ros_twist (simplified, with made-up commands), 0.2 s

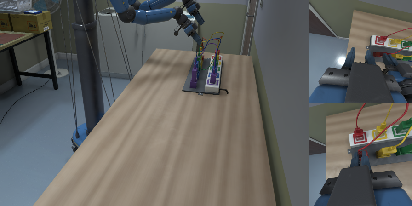R 589 97 981, 67 1 -74, 2 -100 1, 12. L 577 237 1070, 62 -1 -79, -1 -100 1, 34. Base. Camera 732 -1623 1478, -21 85 -48, 97 24 0

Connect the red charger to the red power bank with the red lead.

right_twist: {linear: {x: 0.000, y: -0.004, z: -0.025}, angular: {x: 0.00, y: 0.00, z: 0.00}}
right_gripper: {position: 0.000}
left_twist: {linear: {x: 0.000, y: 0.000, z: 0.000}, angular: {x: 0.00, y: 0.00, z: 0.00}}
left_gripper: {position: 0.034}
cmd_vel: {linear: {x: 0.000, y: 0.000}, angular: {z: 0.00}}
